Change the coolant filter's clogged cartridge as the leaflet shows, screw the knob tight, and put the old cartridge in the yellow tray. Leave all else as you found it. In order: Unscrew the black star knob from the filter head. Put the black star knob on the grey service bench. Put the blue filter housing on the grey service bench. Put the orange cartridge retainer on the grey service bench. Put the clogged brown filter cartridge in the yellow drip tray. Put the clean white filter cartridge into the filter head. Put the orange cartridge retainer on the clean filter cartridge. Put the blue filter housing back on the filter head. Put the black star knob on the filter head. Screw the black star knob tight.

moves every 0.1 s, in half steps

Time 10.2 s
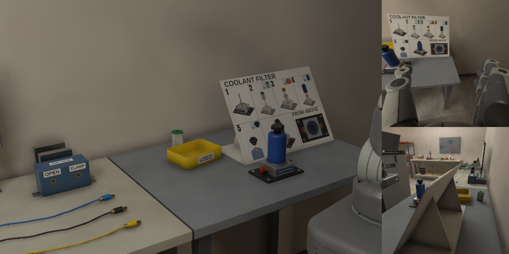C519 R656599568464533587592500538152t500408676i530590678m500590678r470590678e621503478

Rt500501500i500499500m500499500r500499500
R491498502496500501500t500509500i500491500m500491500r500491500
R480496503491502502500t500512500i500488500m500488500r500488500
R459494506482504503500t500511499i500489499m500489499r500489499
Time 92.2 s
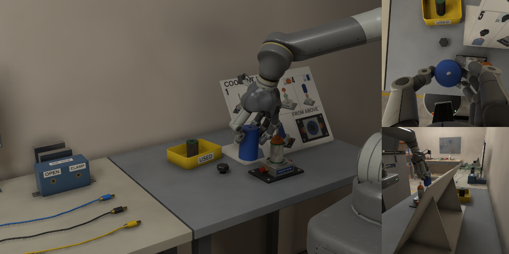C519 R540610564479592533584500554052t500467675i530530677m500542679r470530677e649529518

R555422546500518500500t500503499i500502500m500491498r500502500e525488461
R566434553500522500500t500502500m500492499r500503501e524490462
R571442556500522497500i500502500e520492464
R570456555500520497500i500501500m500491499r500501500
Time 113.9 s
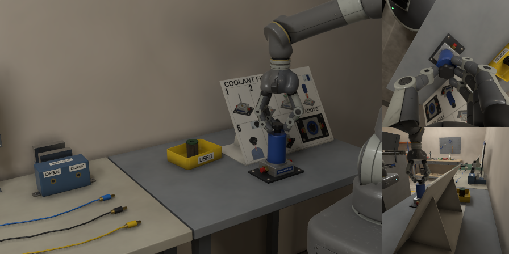C519 R564612583500600500412500547035t500472676i530521678m500530679r470521678e629516513

R499500498501602502500
R500500500500600500500t500505498m500491498e473484481
R500500500500600500500t500507498i500499500m500490498r500499500
R500500500501602502500e474484482
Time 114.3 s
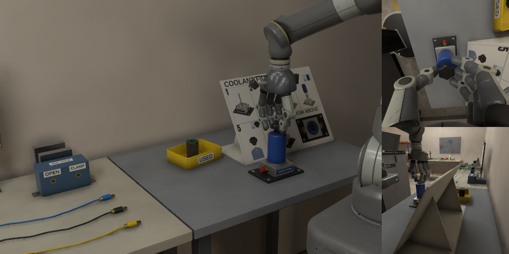C519 R564612582500600500472500596034t500473676i530521678m500530679r470521677e623513509

R500500500501602502500t500508497i500498499m500489497r500498499
R500500500500602500500i500499499
R500500500500602500500t500507498m500489498e475490487
R501500502500600500500t500508498r500499500
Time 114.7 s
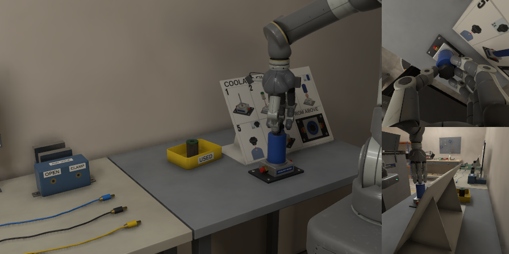C519 R564612582500600500549500587034t500473675i530520677m500530679r470520677e617510506

R501500502500602500500t500510497i500499500m500488497r500498500
R501500502502602499500e480492487
R501500502503600500500t500510497r500499500
R501500502501600502500t500509497m500489497
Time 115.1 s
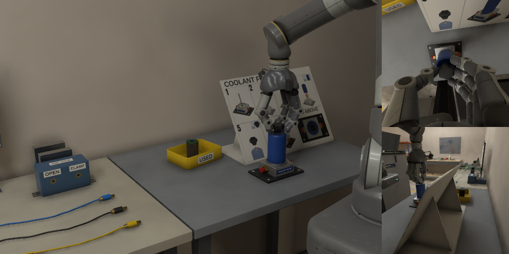C519 R564612583500600501596500527034t500473676i530519677m500530679r470518677e612508503

R503500500500602500500m500490497r500501500
R503500500500602500500t500507498i500501500m500491498e488496494
R503500500500598500500r500502500
R503500500500596500500
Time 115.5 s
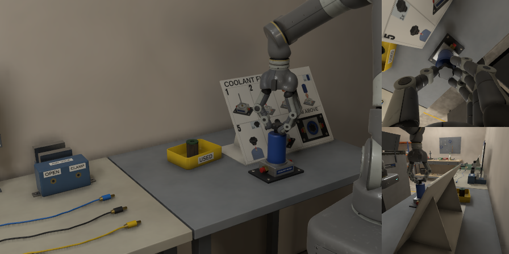C519 R564612583500600500588500452034t500472676i530520677m500529679r470519677e608507502

R503500500500596500500t500510497r500500501
R504500499500592500500i500499500m500490497r500499500e491498495
R502500499500570500500t500511497
R503500498500544500500t500508498m500493498
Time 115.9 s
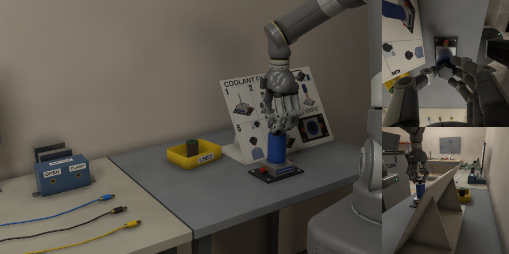C519 R564612583500600500544500410034t500472676i530519677m500529679r470519677e606507501

R502500499500520500500t500502500i500501500m500498500r500501500
Rt500499500i500502500m500501500r500502500
Rt500498500i500503500m500502500r500504500
Rt500497499i500504500m500504499r500505500
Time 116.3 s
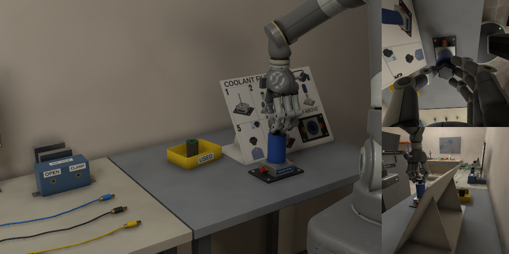C519 R564612583500600500539500408038t500470676i530521677m500531679r470521677e605507501

R502500499t500496500i500506501m500505500r500506501
Rt500490500i500513501m500507500r500513501
Ri500512501m500504500
Rt500495500r500509501
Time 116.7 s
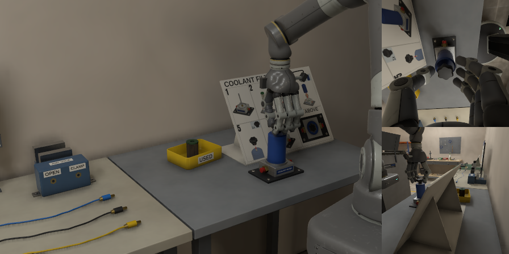C519 R564612583500600500539500408052t500462676i530533678m500537679r470533678e605507501

Rm500500499
Ri500502500r500502500
R500500500500496500500
R500500500500486500500
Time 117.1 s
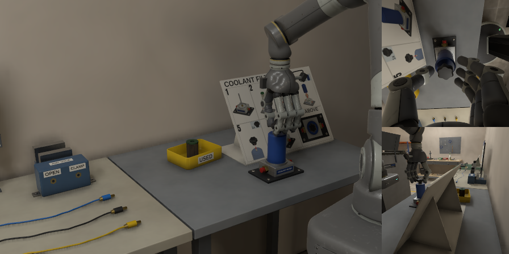C519 R564612583500600500542500409052t500461676i530535678m500536678r470536678e605507501

R500500500500458500500
R499500498500430500500
R499500498500414500500e515502506
R499500498500406500500
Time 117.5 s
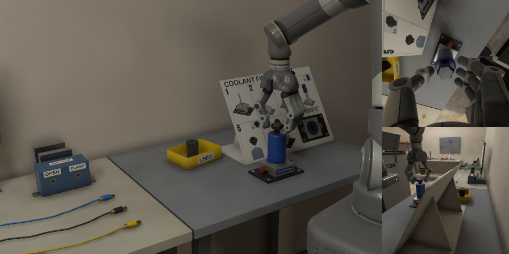C519 R564612583500600500584500445052t500461676i530536678m500536678r470536678e607507501

R500500500500402500500
R499500498500400500500e518504507
R499500498500398500500
R502500499500398500500
